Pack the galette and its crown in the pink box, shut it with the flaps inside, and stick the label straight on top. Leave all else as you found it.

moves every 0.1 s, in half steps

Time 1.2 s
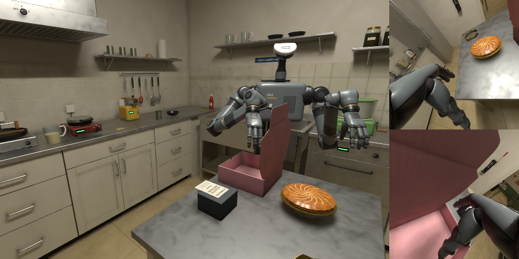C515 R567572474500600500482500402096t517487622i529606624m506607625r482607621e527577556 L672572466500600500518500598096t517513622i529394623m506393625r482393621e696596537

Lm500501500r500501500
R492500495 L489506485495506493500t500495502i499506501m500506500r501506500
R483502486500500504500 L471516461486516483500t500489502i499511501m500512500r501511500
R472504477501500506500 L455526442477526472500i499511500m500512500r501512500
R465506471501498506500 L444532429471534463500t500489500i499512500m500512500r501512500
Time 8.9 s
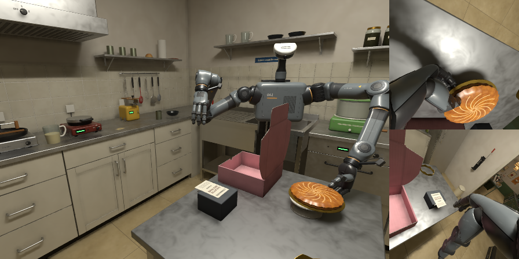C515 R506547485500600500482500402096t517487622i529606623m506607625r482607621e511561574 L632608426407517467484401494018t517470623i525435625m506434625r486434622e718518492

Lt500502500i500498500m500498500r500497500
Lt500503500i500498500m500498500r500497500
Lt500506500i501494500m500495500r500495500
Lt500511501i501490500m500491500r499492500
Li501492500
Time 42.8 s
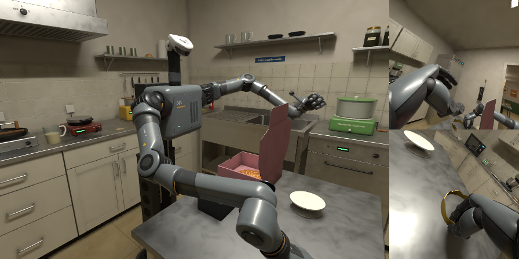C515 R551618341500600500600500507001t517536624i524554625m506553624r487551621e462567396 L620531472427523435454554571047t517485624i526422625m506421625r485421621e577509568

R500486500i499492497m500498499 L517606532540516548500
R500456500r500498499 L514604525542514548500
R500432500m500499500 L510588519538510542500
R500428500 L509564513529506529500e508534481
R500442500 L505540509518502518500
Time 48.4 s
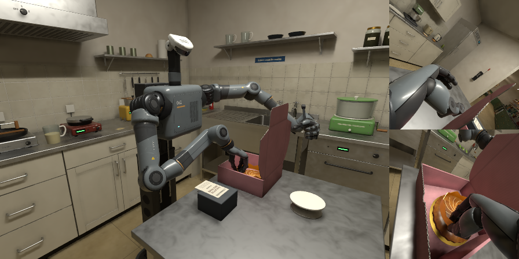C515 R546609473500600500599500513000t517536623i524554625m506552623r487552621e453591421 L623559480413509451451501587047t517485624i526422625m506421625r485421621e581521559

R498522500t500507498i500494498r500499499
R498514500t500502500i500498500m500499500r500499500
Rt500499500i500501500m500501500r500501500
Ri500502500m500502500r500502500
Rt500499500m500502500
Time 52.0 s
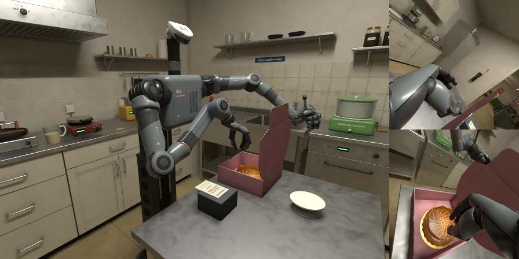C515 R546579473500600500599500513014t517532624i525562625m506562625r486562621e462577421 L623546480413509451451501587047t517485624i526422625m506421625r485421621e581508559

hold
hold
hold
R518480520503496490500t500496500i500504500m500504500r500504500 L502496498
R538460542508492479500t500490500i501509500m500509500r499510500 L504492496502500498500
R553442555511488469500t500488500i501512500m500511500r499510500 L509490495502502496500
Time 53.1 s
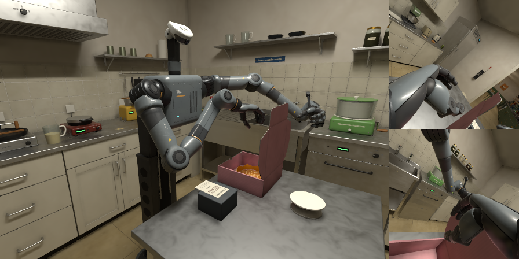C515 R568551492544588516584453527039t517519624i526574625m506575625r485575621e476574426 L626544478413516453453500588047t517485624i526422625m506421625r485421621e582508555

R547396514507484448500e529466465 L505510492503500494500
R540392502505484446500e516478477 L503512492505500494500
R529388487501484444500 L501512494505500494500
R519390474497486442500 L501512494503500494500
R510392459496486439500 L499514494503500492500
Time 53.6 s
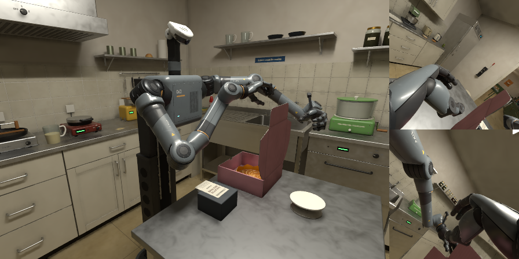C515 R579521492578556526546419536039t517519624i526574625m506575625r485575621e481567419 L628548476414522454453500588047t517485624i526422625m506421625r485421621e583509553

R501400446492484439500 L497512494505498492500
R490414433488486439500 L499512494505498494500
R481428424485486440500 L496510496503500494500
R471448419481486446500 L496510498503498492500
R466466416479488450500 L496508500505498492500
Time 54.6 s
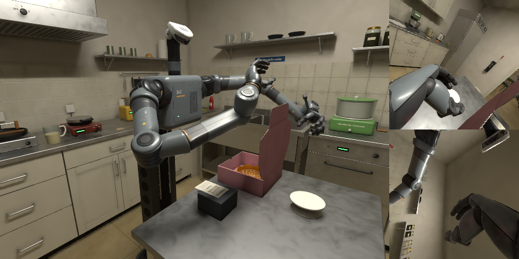C515 R566498452587485547455440565039t517519624i526574625m506575625r485575621e458549392 L626554476419536453450500587047t517485624i526422625m506421625r485421621e581507558

R468558417465484469500 L495508510503498494500
R471574419459482470500 L493508511502498496500
R479586424454480474500 L495508512502498496500
R491600441452478481500 L497508512502500496500
R502604458451478487500 L497510512502500496500
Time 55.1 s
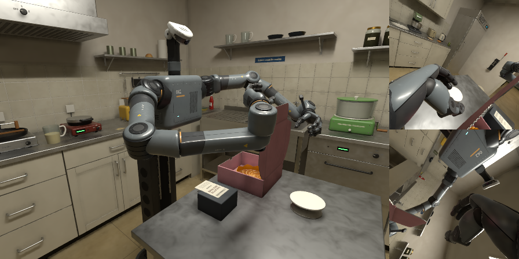C515 R559519433573486567432482571039t517519624i526574625m506575625r485575621e457541388 L624556478422541453449501586047t517485624i526422625m506421625r485421621e580505562

R508588477461482492500 L497508510502498496500
R511560493472488497500 L497504508
R508532501484494500500
R502512502494498501500
L500500500
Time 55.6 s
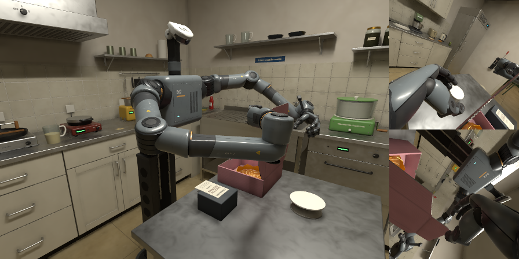C515 R561534430565499576424500565039t517519624i526574625m506575625r485575621e464538388 L624558480423542453448501585047t517485624i526422625m506421625r485421621e580504564

L500500500
hold
hold
R511498513
R522498526498500500500
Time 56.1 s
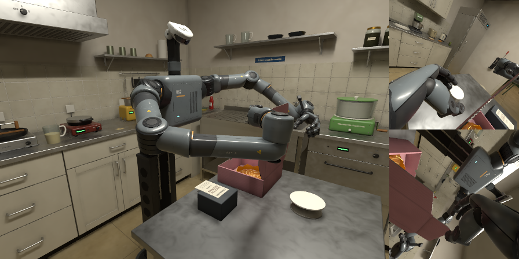C515 R562534432565500576424500565039t517519624i526574625m506575625r485575621e464538388 L624558480423542453448500585047t517485624i526422625m506421625r485421621e580504564

R525500530
R527500533500498500500
R527498533 L500500502
R523500528t500505500i500498500m500497500r500497500
R513500515t500507500i500495500m500495500r500495500 L498500500
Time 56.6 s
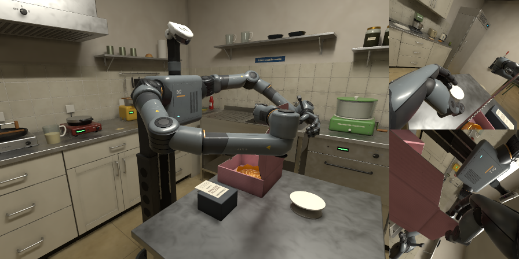C515 R569534440564500577423500564035t517521624i526573625m506573625r485573621e472539391 L624558480423542453448500585047t517485624i526422625m506421625r485421621e580504564

R502500504m500495500r500495500
Rt500505500i500495500m500495500r500495500
Rt500505500i500495500m500495500r500495500
Ri500495500m500495500r500495500
Rt500504500i500495500m500495500r500495500
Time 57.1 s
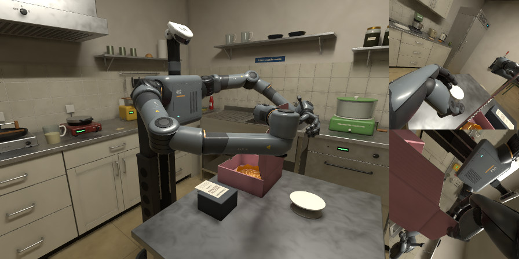C515 R569534440565500576424500565019t517529624i525565625m506565625r486565621e472539391 L624558480423542453448500585047t517485624i526422625m506421625r485421621e580504564

Rt500505500i500495500m500495500r500495500
Rt500505500i500495500m500495500r500495500
Rt500505500i500495500m500495500r500494500
Rt500505500i500495500m500495500r501494500
Rt500505500i500495500m500495500r501494500
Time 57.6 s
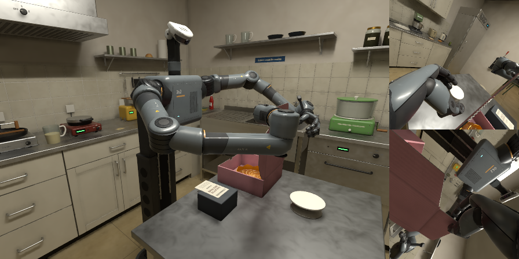C515 R569534440565500576424500565004t517537624i524557625m506557625r487556621e472539391 L624558480423542453448500585047t517485624i526422625m506421625r485421621e580504564

Rt500505500i499495500m500494500r501494500
Rt500505500i499494500m500495500
Rt501509496i500495498m500498498r500496499
Rt502519491i499491495m500496496
R500500502496500498500t503526487i499488493m500494495
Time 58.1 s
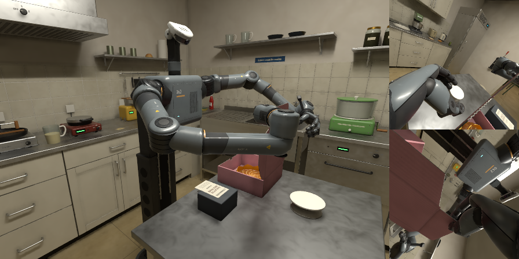C515 R569534440565500576424501565000t517541623i524554624m506554624r487551621e472539391 L624558480423542453448500585047t517485624i526422625m506421625r485421621e580504564

R493502505485500485500t503524489r500496498
R487504509475500470500i499487494m500493497
R483506512469500465500i499486494r500497499
R483508512467500463500r500499499
R485510511467500463500
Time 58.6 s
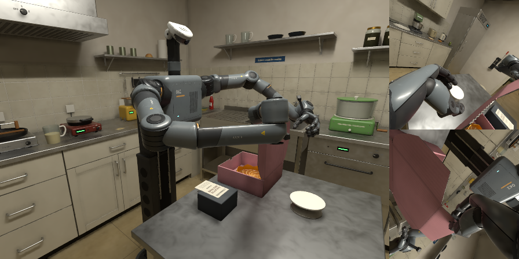C515 R565534444565500576430539560000t516541623i524555624m506553624r487549620e468536388 L624558480423542453448501585047t517485624i526422625m506421625r485421621e580504564

R487512509467500463500 L502500498
R487516509467500463500
R489520507467500463500
R489520505467500463500
R489520505467500463500
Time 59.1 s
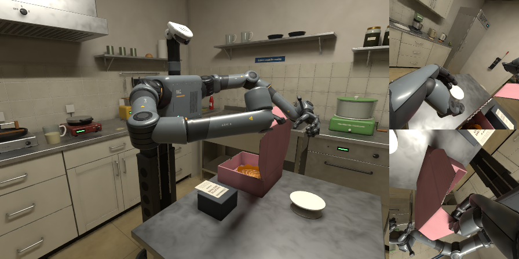C515 R562538447565500576451577542000t516541623i524554624m506553624r487549620e460534385 L624558480423542453448501585047t517485624i526422625m506421625r485421621e580504564

R489520507467500463500
R489520507467500463500
R494520503467500463500
R496522500469500463500t504523489r500500501e468490495
R496524500469500463500e466490495
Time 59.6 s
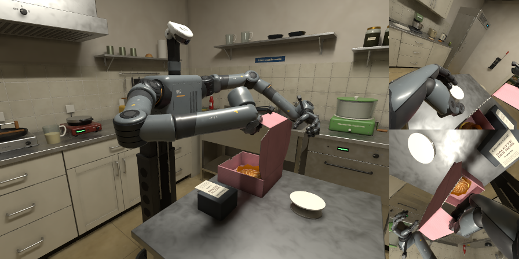C515 R560543448565500576483597515000t517541623i524554624m506553624r487550620e451532384 L624558480423542453448501585047t517485624i526422625m506421625r485421621e580504564

R496524500467500463500e470496497 L498500500
R496522500467502463500t504523490r500497499 L492500503
R498520500469502463500 L487498509
R500520496469500465500 L485498511
R503520494467500465500 L485500511
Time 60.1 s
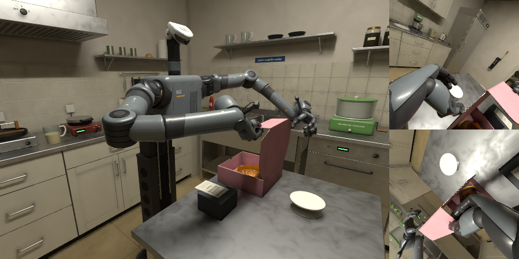C515 R560549448565500576519597484000t517541623i524554624m506553624r487549620e444532384 L621557482423542452448501585047t517485624i526422625m506421625r485421621e579503567

R507520493467500463500 L483500510
R507520493469500463500 L479500510
R507520493469502463500 L477500510
R505516494473502467500 L477500512
R500504498495500493500 L479500514t500501500
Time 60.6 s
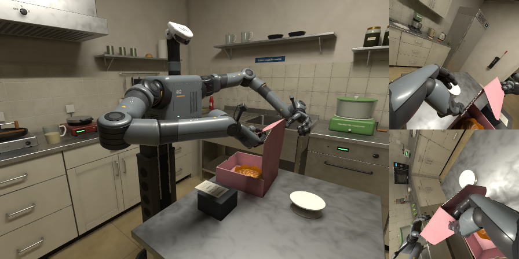C515 R562554447565500576547579460000t517541623i524554624m506553624r487548620e439533384 L615558485423543453448501585047t517485624i526422625m506421625r485421621e576501572

R498490502518500522500 L479500512
R498482502527502533500 L480500504t500502500
R498480502531500535500 L478500498
R498482504531500535500 L478500496t500502500
R498480504531500535500 L478500496
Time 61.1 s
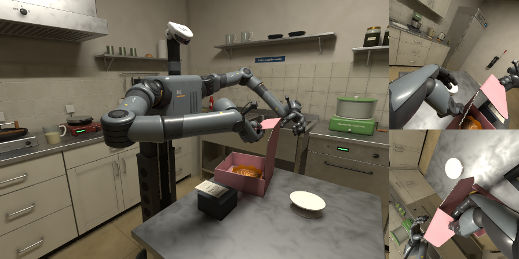C515 R561549447565500576519597483000t517541623i524554624m506553623r487548620e443532384 L610558486423543453448500585047t517485623i526422625m506421625r485421621e574499577

R497480506531500535500 L478500494
R497480506531502535500 L478500494
R498482504531502535500 L481500490
R497482506529500533500 L481500486
R500488504518500522500 L481500484
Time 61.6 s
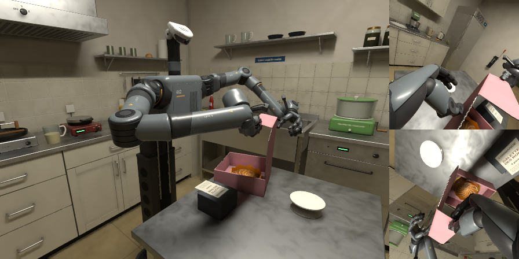C515 R560544448565501576489599509000t517541623i524554624m506553623r487548620e448531384 L604558483423543453448500585047t516485623i526422625m506421625r485421621e572499579

Rm500496498r500499500 L483500484500498500500t501499500i500502500m500503500r500503500
L483500486500492500500t501495500i500503500m500502500
L487500491500484500500t501488499i499508499m500504499r500505500
L489500493500480500500t502481497i499512498m500506499
Rt503521491i499488495m500496499 L490500495500478500500t502480496i499512498m500507499r500505500
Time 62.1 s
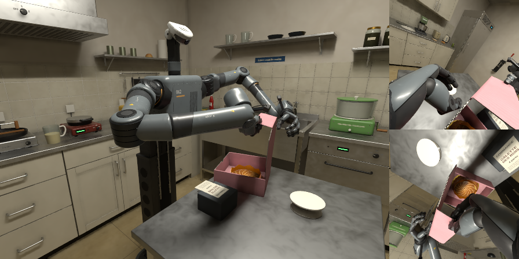C515 R560544448565501576487599510000t517541623i524554624m506553623r487549620e449531384 L601558480429543444438500579022t518469622i525432623m506427624r485426621e570498583

Rt502518492i499489495m500497499r500499500 L493500493500478500500t501483495i499511498m500508499
Rt502516494i499490496 L493500493500480500500t499509503i500498502m500502501r500504500
Rt502519492i499489495 L497500494500484500500t498512504i500495502m500498501r500504500
Rt502521491i499487495m500496499 L503500494500488500500t499510504i500498502m500500501
Rt502520492i499488495 L505500492500490500500t500502501i500501500m500501500r500504500
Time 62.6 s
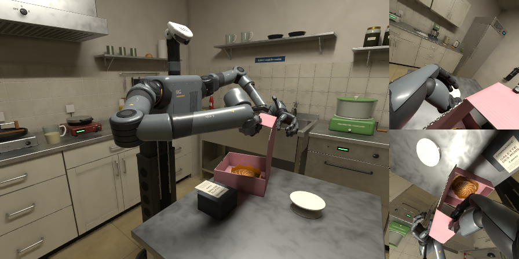C515 R560544448565501576487599510000t517541623i524554624m506553624r487549621e449531384 L601558477439543434427500568022t517471624i525434625m506431625r486432621e566497588

Rt502518493i499489495m500497499 L505500492500490500500t501493498i500506498m500503499r501507500
Rt502520491i499488494m500496498 Lt500495500i500505500m500504500r500505500
Rt503523490i499487494 Lm500504500r500506500
Rt502517493i499490496m500497499 Li500503501m500504501r500506500
Rt502517493 Lt500497500i499506500m500504500r500506500
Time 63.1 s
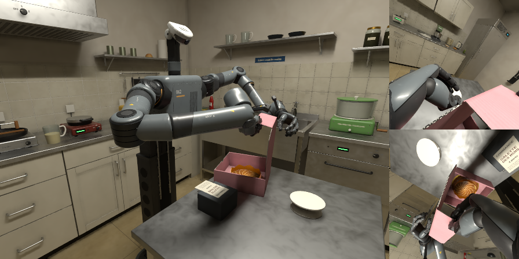C515 R560544448565501576487599510000t517541623i524554624m506554624r487549621e449531384 L601558477441543432424500565011t517466624i525440625m506436625r486442621e565497588

Rt502520492i499488495m500496499 Lt500496500i499506500m500505500r501506500
Rt502522490i499486494m500495498 Lt500496500i499507500m500505500r501506500
Rt503524489 Lt500496500m500505500
Lt500496500m500505500
Rr500498499 Lt500496500i500502499m500505500
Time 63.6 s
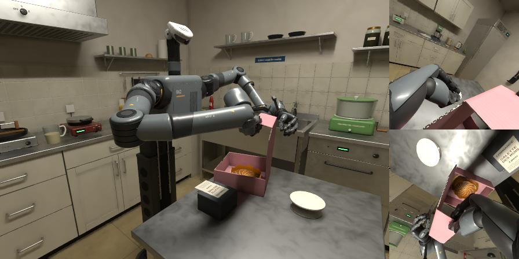C515 R560544448565501576487599510000t517541623i524554624m506553624r487549621e449531384 L601558477441543432424500565000t517461624i524448625m506444625r487448621e565497588

Rt502518492i499489495m500496498r500499499 Lm500505500
R500500500502502502500t500506498i500496499m500499500r500499500 Lt500493498i500505498m500502499
R502498500504502504500t500499500i500501500m500501500r500501500 Lt501491497i499506498m500501499
R502498500504500504500t500499500i500501500m500502500r500502500 Lt500496499i500504499m500499500
R500498500504500504500t500501500m500500499r500501500
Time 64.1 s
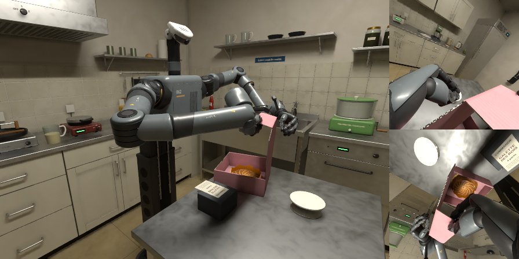C515 R560544448565501576484598513001t517538623i524555624m506555624r487550620e449531384 L601558477441543432424500565000t516458624i524448625m506447624r487449621e565497588

R500498500506500505500t500501500m500501500r500501500 Lt501497499
R498498498506500505500t500499499i500502500m500503500r500503500
R486498483504500504500t500491499i501508500m500509500r499511500
R471498465502500504500t500496499i500503500m500502500
R464498458502500502500t500493500i501506500m500505500r499510500
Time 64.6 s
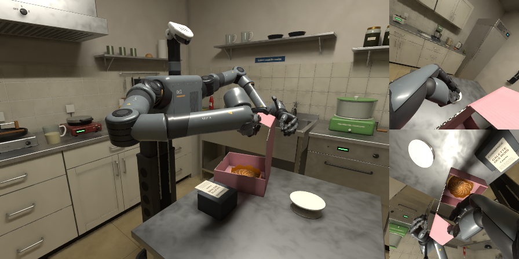C515 R556543443565501576480597516011t517533623i525560625m506560624r486560620e446531383 L601558477441542431424500565000t516459624i524448625m506447624r487449621e565497588

R466498461504500502500t500491501i501509500m500509501r499510500
R478498474t500489501i501512500m500512501r499511501
R493500489r499509501 Li500503499
Rm500504500
hold
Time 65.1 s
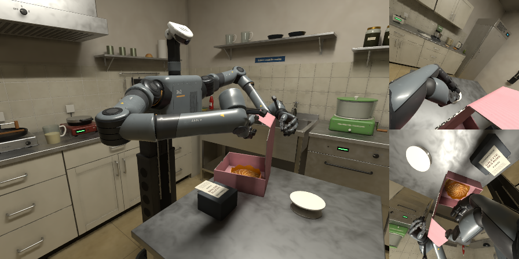C515 R552543439565500576479596517034t517522624i526573624m506572625r485573621e440530383 L601558477441543432424500565000t516459624i524448625m506447624r487449621e565497588

R502498502 L500500502
hold
R498498496502500502500t500498500i500502500m500502500r500501500 L502500500t500497499i500502499
R496494480507502515500t500496500i500503500m500503500r500503500 L512502503500502500500t500505500i500495501m500494501r499493501
R494488459514506527500m500503500 L525502510498504500500t500518500i502483501m500487500r498482501
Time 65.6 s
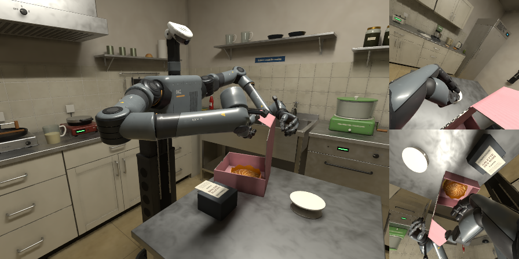C515 R551542436566502575473594521040t517519624i526575625m506575625r485575621e440529383 L603558478440542432425500566001t516461623i524445626m506443625r487444622e566497588

R492490439523508538500 L533504513498508502500t501522500i502475500m500477500r498479500e516498479
R489498425526508545500 L537506515500510502500t500521500i502482500r498480499
R493508421526508549500 L537506512500512502500i501489499m500488500
R497516425525508551500 L531508511498512502500t500506500
R504524436525510551500 L527506509496512504500
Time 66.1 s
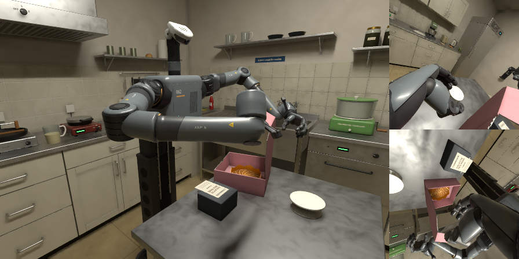C515 R550544415569515571439566545042t517518624i526576625m506576625r485576621e445527382 L612559481433540438432500573047t517485624i526422625m506421625r485421621e571498581

R513530449526510549500 L523506508495514506500
R519534468523510550500 L523502508495514508500
R523536486523510550500 L525500508495510510500
R529536513525508551500 L529498515493508509500
R529534535524508546500 L530496519491506509500
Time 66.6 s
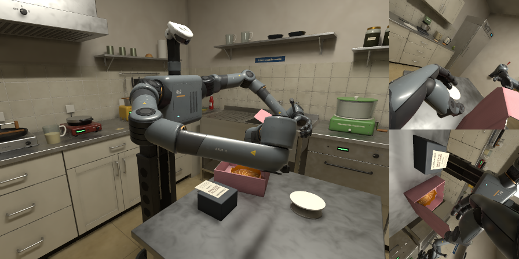C515 R556553411564530571423518561042t517518624i526576625m506576625r485576621e461530385 L619559484424531443441500580048t517486624i526421625m506421625r485421621e576503573

R522526542519506538500 L526496519493502507500
R512518539512504525500 L517496516493500505500
R502508522507504513500 L505496509496500504500
R497504508 L500498502
R498500500500500500500
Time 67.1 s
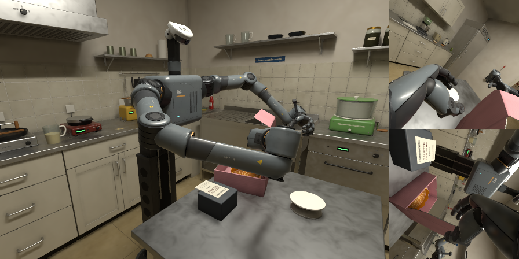C515 R558557418561534572424500565042t517518624i526576625m506576625r485576621e466534387 L622558487422526443441501581048t517486624i526421625m506421625r485421621e578506570

hold
hold
hold
hold
hold
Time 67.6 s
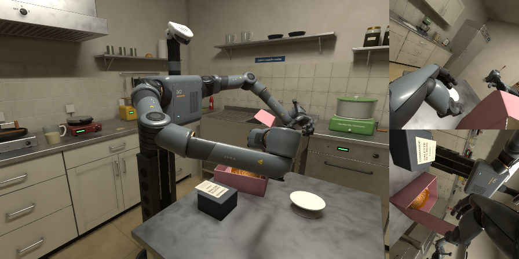C515 R558557418560534572423500564042t517518624i526576625m506576625r485576621e466534387 L622558487422526443441501581048t517486624i526421625m506421625r485421621e578506570

L498498500
L498498500
hold
hold
R508508519
R517514538e510504505
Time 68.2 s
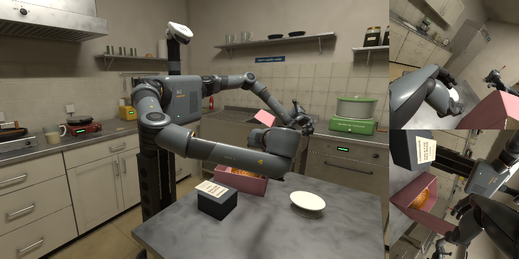C515 R559558419560534572423500564042t517518624i526576625m506576625r485576621e466535387 L622558487422526443441501581048t517486624i526421625m506421625r485421621e578506570

R520518546e513508507
R520516546e515508507
R520518544 L500500502
R518516540t500504500i500498500m500497500r500497500
R510510523t500506500i500495500m500494500r500495500
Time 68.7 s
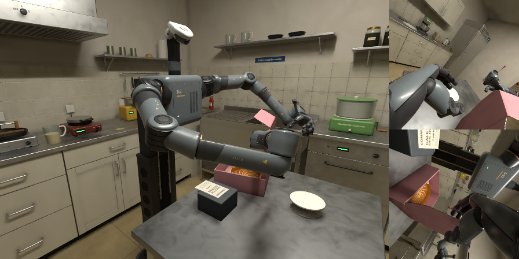C515 R564563432560534572423500564040t517518624i526575625m506575625r485575621e471537390 L622558487422526443441501581048t517486624i526421625m506421625r485421621e578506570

R501502508t500506500r500494500 L498500498
R498500500t500505500i500496500m500494500r501494500
Rt500504500i500496500m500494500r501494500
Rt500504500i500496500m500494500r501494500
Rt500504500i500496500m500494500r501494500
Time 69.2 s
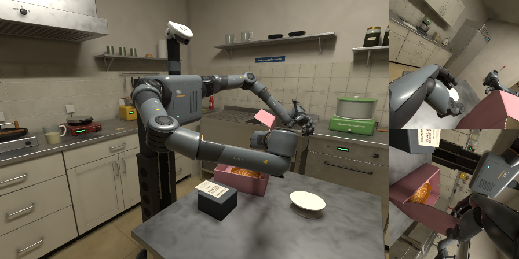C515 R565563432560534572423500564024t517526624i525568625m506565625r486566621e471537390 L622558487422526443441501581048t517486624i526421625m506421625r485421621e578506570

Rt500504500i500496500m500494500r501494500
Rt500505500i500496500m500494500r501494500
Rt500505500i500495500m500494500r501494500
Rt500505500i500495500m500494500r501494499
Rt500505500i500495500m500494500r501494499
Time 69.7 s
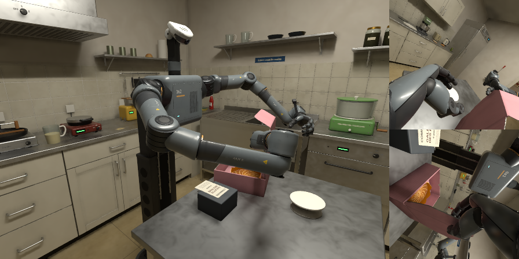C515 R565563432560534572423500564009t517533624i525561625m506556625r487556621e471537390 L622558487422526443441501581048t517486624i526421625m506421625r485421621e578506570

Rt500505500i500495500m500495499
Rt500505500i500495500r500497500
Rt500500499i500495500m500499499r500501500
Ri500495500r500501500
Rt500508498i500498499m500498499r500499500
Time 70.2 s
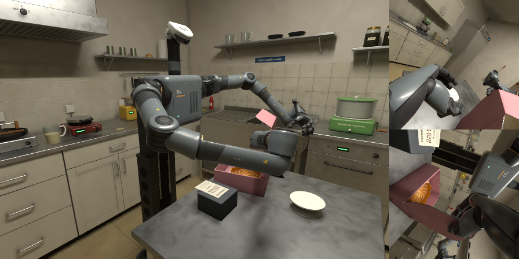C515 R565563432560534572423500564002t517535624i524554625m506553625r487554621e471537390 L622558487422526443441501581048t517486624i526421625m506421625r485421621e578506570

Rt501515496i500496497m500496498r500499499
Rt502521493i500494496m500494497r500497499
Ri499493497m500493497
R498500502500504500500m500492496
R493500505500520500500r500496498
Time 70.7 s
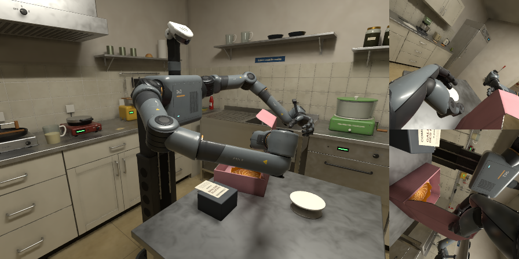C515 R565563432561534571424500565000t517539623i524552623m506553625r487553621e470537390 L622558487422526443441501581048t517486624i526421625m506421625r485421621e578506570

R489500509500538500500
R485498513500548500500
R483498512502550500500
R487500513502550498500
R491500515502550498500
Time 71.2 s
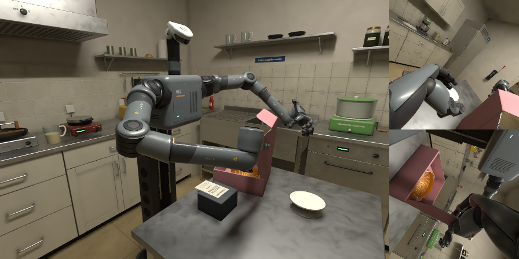C515 R562563435585534539458500591000t517539623i524552623m506553625r487553621e448540386 L622558487422526443441501581048t517486624i526421625m506421625r485421621e578506570

R490500517500548500500
R492500517500548500500 L502500502
R496500518502548500500
R496500518502550498500 L500500500
R498500518500550498500
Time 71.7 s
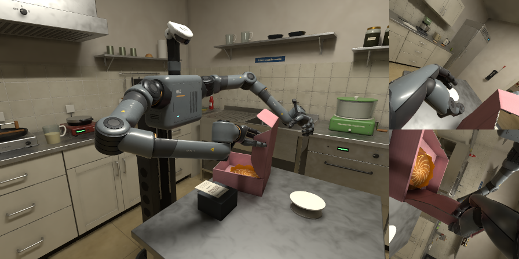C515 R561563438594535497503500600000t516539623i524552623m506553625r487553621e435537386 L622558487422526443441501581048t517486624i526421625m506421625r485421621e578506570

R500498520500548498500
R504496520502548498500e554426481
R506496517502548498500
R504498516500548500500
R502498516498544500500
